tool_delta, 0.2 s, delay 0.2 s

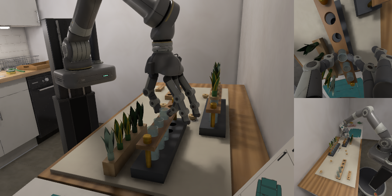R 42 231 609, 0 100 0, 77 0 -64, 24, tips 0 -27 175, 30 94 176, 0 21 178, -30 94 176. Camera 380, -2 30 95, 100 5 0

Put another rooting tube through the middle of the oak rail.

R500499513500500500485t500510497i500500500m500483493r500500500
